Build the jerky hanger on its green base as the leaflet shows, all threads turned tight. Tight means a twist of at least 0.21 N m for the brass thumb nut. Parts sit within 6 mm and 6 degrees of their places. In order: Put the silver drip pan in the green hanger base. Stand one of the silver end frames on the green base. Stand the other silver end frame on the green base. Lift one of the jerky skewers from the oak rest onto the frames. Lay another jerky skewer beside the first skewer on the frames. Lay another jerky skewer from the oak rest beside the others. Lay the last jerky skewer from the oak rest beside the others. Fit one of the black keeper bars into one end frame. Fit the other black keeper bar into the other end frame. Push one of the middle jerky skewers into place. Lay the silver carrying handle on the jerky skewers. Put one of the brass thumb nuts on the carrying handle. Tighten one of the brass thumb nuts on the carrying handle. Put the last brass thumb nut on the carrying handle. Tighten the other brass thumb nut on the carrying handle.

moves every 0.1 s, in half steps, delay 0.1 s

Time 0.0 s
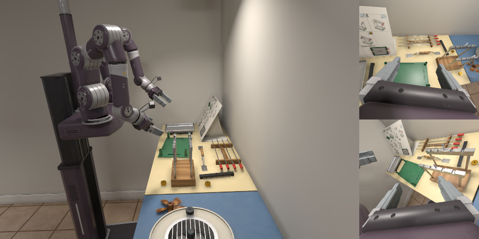C518 R466588497546557568556541428094e434487460 L477579581573564477470500405094e416476585

hold
B500503496
B499511484
R499498502 L498500504 B498523468
R497498507 L497500507 B497533454
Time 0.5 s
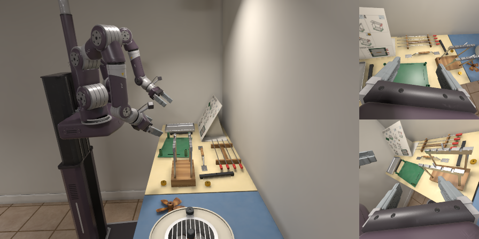C518 R465588496548557567553541426094e432487461 L478579580572564475467500406094e417476587

B497541442
B497547435
B497550430
B497549430
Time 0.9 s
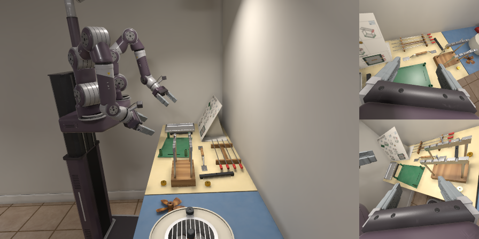C518 R456588502559557557539541418094e419487471 L484579582567564462451500413094e424476597

B498547434
B498542442
B498532454
B498522469
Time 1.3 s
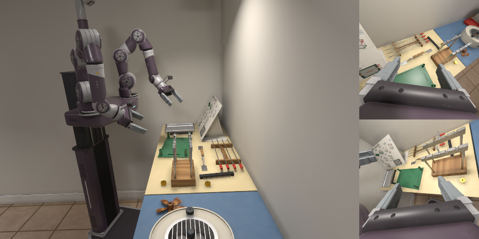C518 R448588509569557545523541412094e405487485 L491579582558564450435500424094e435476608

B499512484
hold
hold
hold
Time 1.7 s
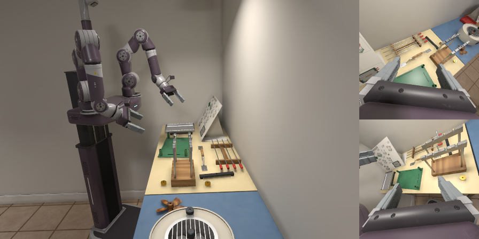C518 R447588509571557542519541411094e402487490 L492579581556564448432500427094e439476610

hold
hold
R495504486498500500500 L499512518500498500460
R491512466494498498500 L497524532500494502460
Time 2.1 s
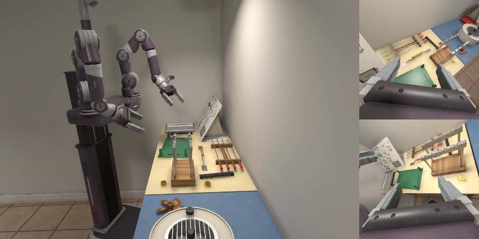C518 R447588509571557542520541411094e402487490 L492580581556564448432500426094e439476610

R484520445490496496500 L498540550502490502460
R481526429486496495500 L496552564504486502462
R479532417480496495500 L495560578504482504500
R477536411476494495500 L495564586504478506500
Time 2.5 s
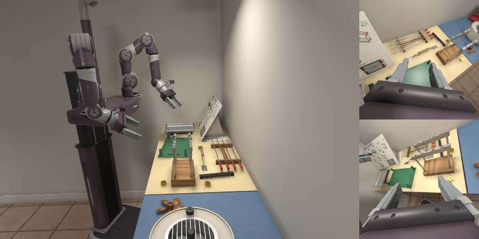C518 R444592498571558539523534409094e399491482 L492588591559565452437500422054e446482616

R474536407474492495500 L495568590504476506500
R474536405472492495500 L494568592506472506500
R474534409474492495500 L494566592506470508500
R477532413478494497500 L494566594504470508500
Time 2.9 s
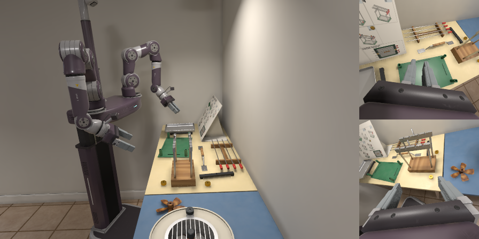C518 R438601476572562532530514406094e393497472 L491604612564569466454499411019e452493630

R479528425482496499500 L492564594504470508500
R484524437484496499500 L490564596504470510500
R488516454 L488560597504470510500
R491510468494500500500 L488558597504472508500
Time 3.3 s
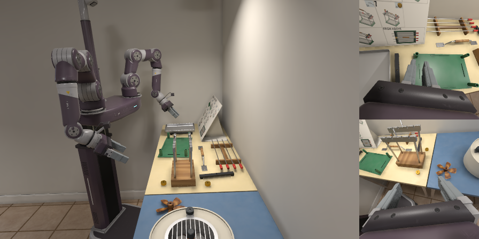C518 R434607460572564527534502406094e389504465 L489618632565574481473499404019e453505644

R495506482 L486556599504474508500
R498502494 L488556599502474508500
L493560584502478508500
L500564564502482506500
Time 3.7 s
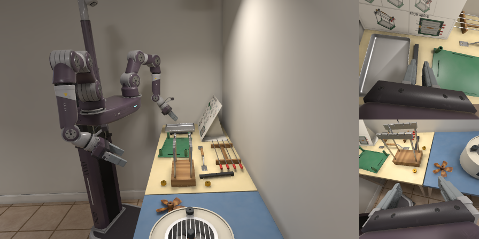C518 R433608457572564526534500406094e388506463 L487630652564577494491499400019e449516655

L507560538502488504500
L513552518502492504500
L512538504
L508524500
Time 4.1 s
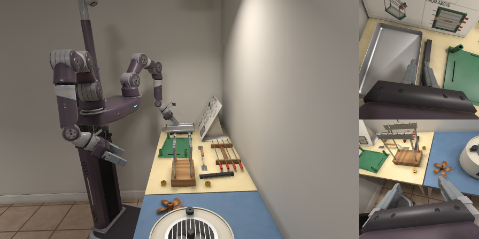C518 R433608457572564526534500406094e388506463 L489643659562579498499499400019e451527660

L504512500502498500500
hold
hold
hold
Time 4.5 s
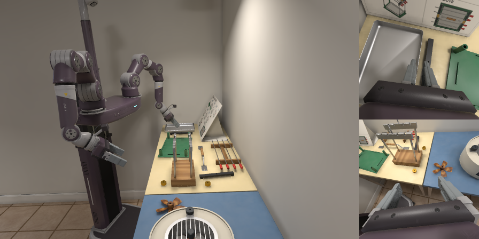C518 R433608457572564526534500406094e388506463 L489645659562579500500500400019e452531659

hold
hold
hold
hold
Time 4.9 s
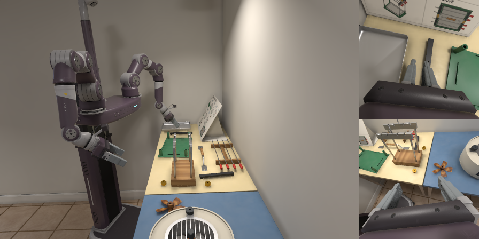C518 R433608457572564526534500406094e388506463 L489645659562579500500500400019e452531659

L498498504
L491498514
L483500527
L479500537
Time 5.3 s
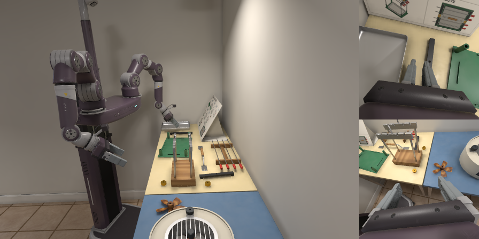C518 R433608457572564526534500406094e388506463 L488645661562579500500500400019e451531660

L477500539
L481500529
L489498520
L494498510
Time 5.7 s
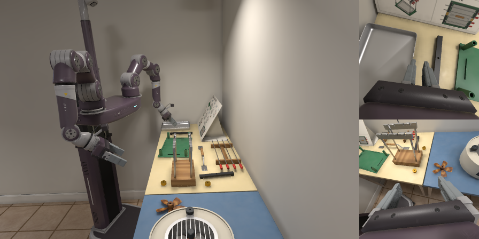C518 R433608457572564526534500406094e388506463 L484645668562579500499500400019e446531665

hold
hold
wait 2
L494498510
L489500522
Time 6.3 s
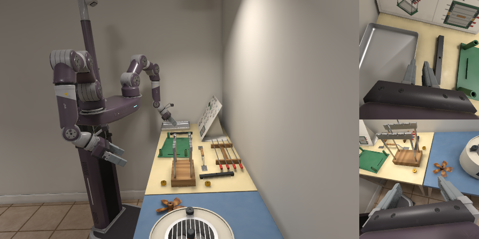C518 R433608457572564526534500406094e388506463 L484645669562579500500500400019e445531666

L487500523
L491498516
L496498510
hold
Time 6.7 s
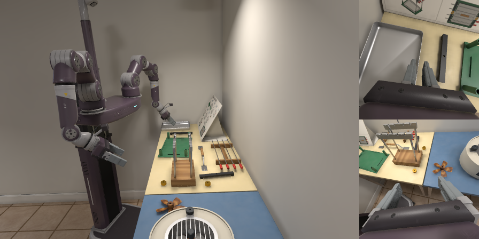C518 R433608457572564526534500406094e388506463 L481645673562579500500500400019e442531668

hold
hold
hold
L504516498
L510532496
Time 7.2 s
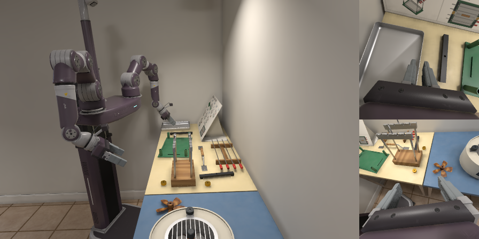C518 R433608457572564526534500406094e388506463 L482645674562579500500500400019e442531669

L514542495
L516542497500500502500
L512534500
L506522500
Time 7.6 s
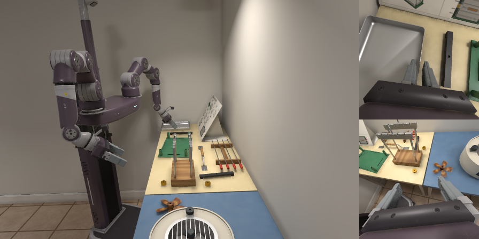C518 R433608457572564526534500406094e388506463 L485654673561579499499500400019e445539668

L502510500
L500502500
hold
L500500500500500500480
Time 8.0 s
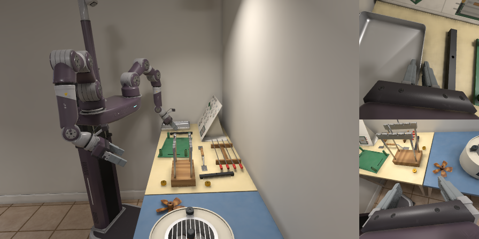C518 R433608457572564526534500406094e388506463 L486657673561579499499500400019e446543668

hold
hold
hold
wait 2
L500482498
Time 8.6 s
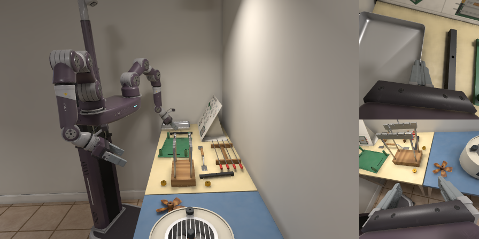C518 R433608457572564526534500406094e388506463 L486657673561579499499500400002e446543668

L500460498
L500434496
L495416486
L493410464
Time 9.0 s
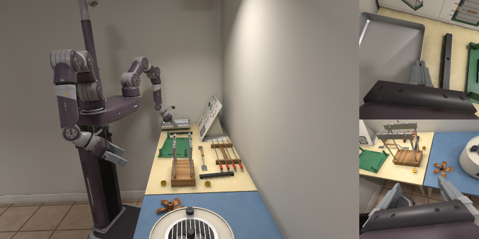C518 R433608457572564526534500406094e388506463 L485650673561580499500499400003e446535667

L490416442500506498500
L487436424500524498500
Re500500502 L485456415500544498500e502460490
L483472415500554498500
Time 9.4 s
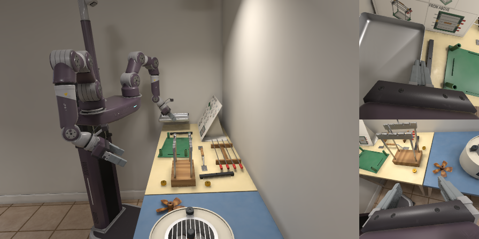C518 R433608457572564526534500406094e388506463 L483633661561579496493500400003e445518661

L483484423500556498500
L483492427500556498500
L483498429500556500500
L481504431500554500500
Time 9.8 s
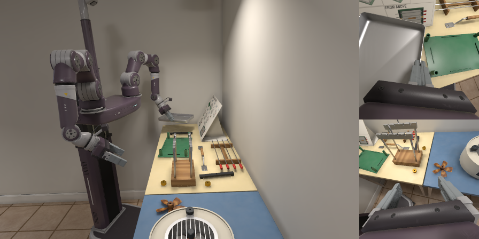C518 R433608457572564526534500406094e388506464 L480629644554579471454499411003e447515660

L481510433500552498500
L484514439502546498500
L484516447502536498500
L486518456500526498500
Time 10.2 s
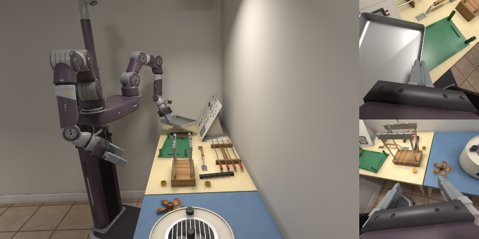C518 R433608457572564526534500406094e388506464 L476632630539579453424499435003e453517658

L489516468500518498500
L493508484
hold
hold
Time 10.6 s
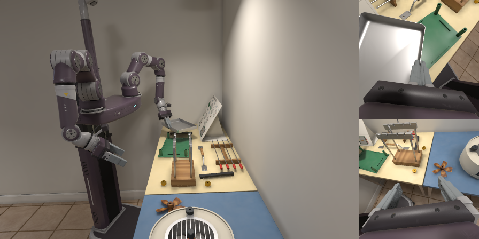C518 R433608457572564526534500406094e388506464 L474635622532579448415499447003e457521656

hold
hold
R500498500 L500496502
R500488500 L500488502
R498472500e500472496 L500472502e502474502
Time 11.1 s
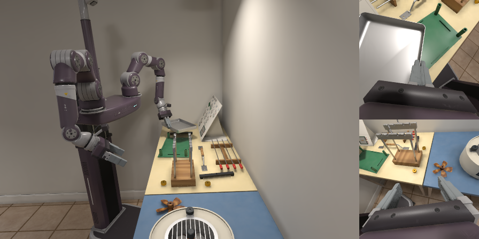C518 R434608457572564526534500406094e388506464 L474635622532579448415499447003e457521656

R498458500e500456494 L500456502e502458502
R498450500e500452496 L498448500e500450500
R498452500e500454500 L498450500e498452500
R498458500e500458498 L500456500e500458500
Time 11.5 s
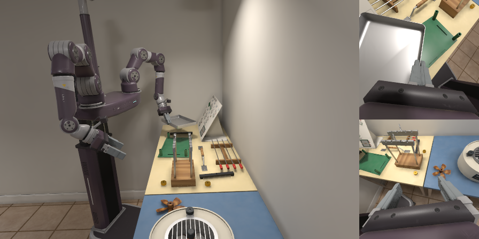C518 R433599457572564526534500406094e388498463 L474626622532579448415499447003e457513656

R500474500e500474496 L500472500e500474500
R500490500
L498496502502500498500
L498496502
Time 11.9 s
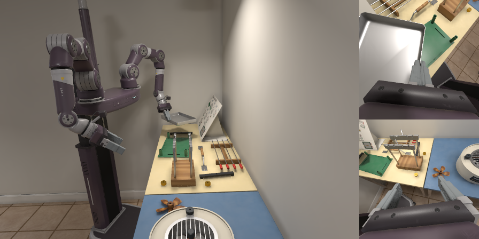C518 R433594457572564526534500406094e388492463 L474622622532579448415499447003e457507656

hold
hold
L484502495500506498500
L465508485500514498500
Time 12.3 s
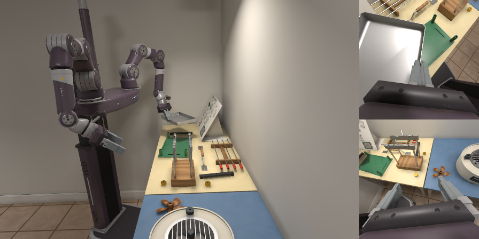C518 R433594457572564526534500406094e388492463 L474621622532579448415500447003e457507656

L447514476500526498500
L435522467500538498500
L434528459502546498500
L440534450502550500500
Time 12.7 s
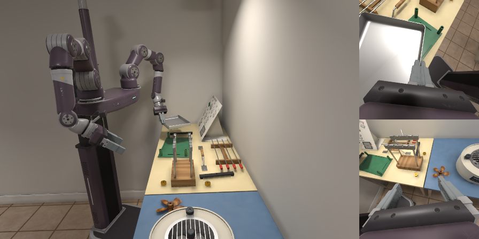C518 R433594457572564526534500406094e388492463 L464625617522578442407500464003e456511658

L454540440502552500500
L471542433500548498500
L503538426500536498500
L531532427500522498500
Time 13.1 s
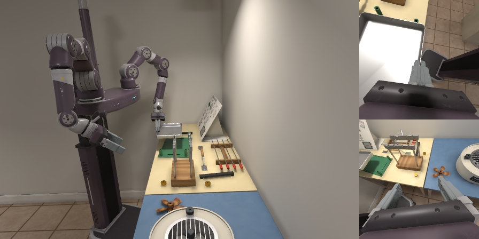C518 R433594457572564526534500406094e388492463 L454635602496579438400499505003e465521649

L548530442500510496500
L554532460
L539536480
L520538495
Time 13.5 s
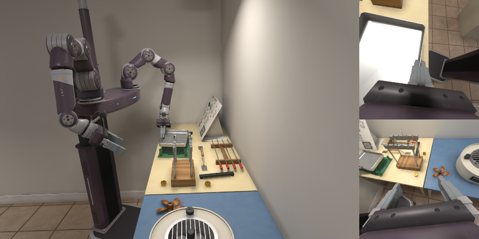C518 R434594457572564526534500406094e388492463 L463643590491579439401499513003e476528630

L508532502
L504520504
L502508502
hold
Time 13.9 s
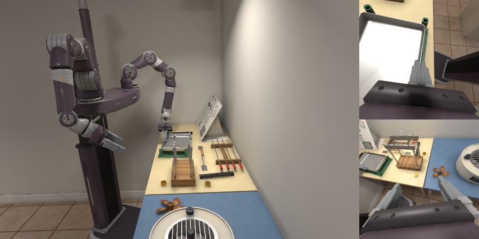C518 R434594457572564526534500406094e388492463 L465650590492579439401500512003e477536629

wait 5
L498496502
hold
hold
L500498502
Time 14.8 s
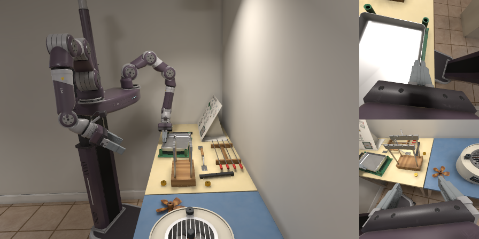C518 R434594457572564526534500406094e388492463 L465650590493579439401500512003e477536629

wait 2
L498502502
L496506500498498496500
L494508498
L494506500500500496500
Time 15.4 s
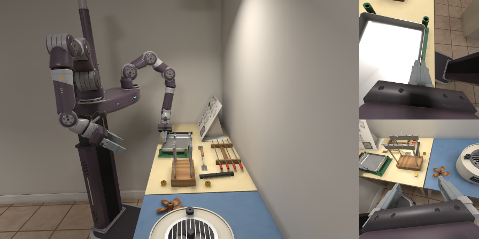C518 R434594457572564526534500406094e388492463 L465651590494578438401501511003e476537629

L496504500500500496500
L498504500
L500504502
L500504502
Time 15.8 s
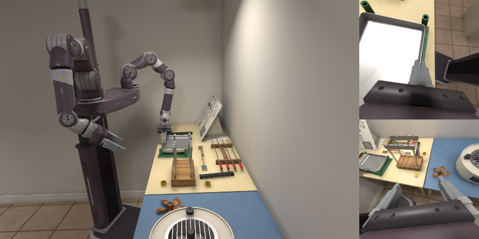C518 R434594457572564526534500406094e388492463 L464653590495578438401502511003e476539629

L500504502
L500504502
L500502502
L498500502
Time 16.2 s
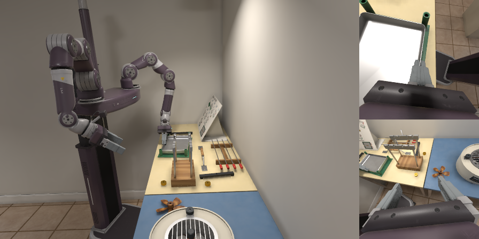C518 R434594457572564526534500406094e388492463 L464654590495578438401502511003e476540629

hold
hold
hold
L498500500500500500511
hold
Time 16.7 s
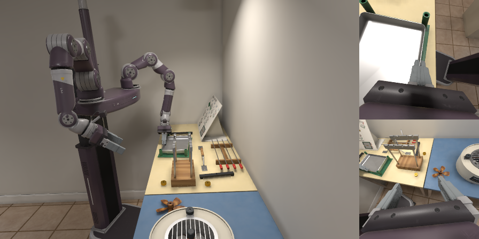C518 R434594457572564526534500406094e388492463 L464654590495578438401502511003e475541630

hold
L500498502
L500496504
L500480508
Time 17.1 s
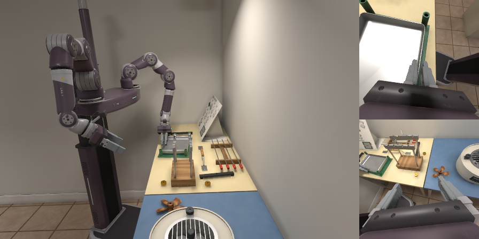C518 R434594457572564526534500406094e388492463 L464654590495578438401502511014e475541630

L500460512500500500520
L503436516
L504420510
L511420476500500502500
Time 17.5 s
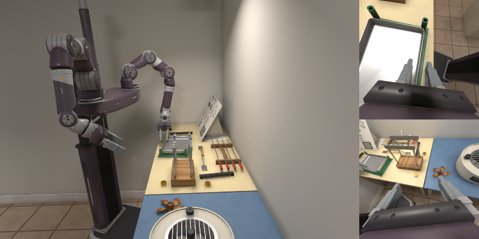C518 R434594457572564526534500406094e388492463 L465646592495578438401502511034e475533632

L518430437500498502500
L521444413500498502500
L522452403498498502500
L522454401498498502500
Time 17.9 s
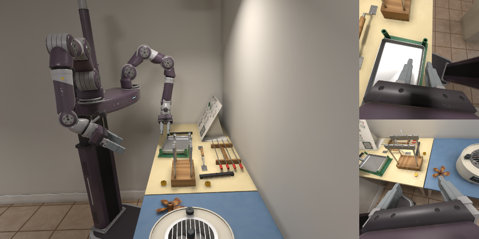C518 R433594457572564526534500406094e388492463 L468632581495579439400501510034e477517618

L522452401498496502500
L522450405
L522446405496496500500
Re500500502 L524444407498496502500e481452427
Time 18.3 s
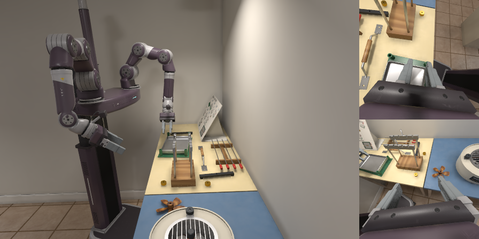C518 R434594457572564526534500406094e388492463 L473622560495579439400500508034e475507597

Re500500504 L522444407498496502500e479452433
L522444409498496502500
L524440409
L523440411498498500500
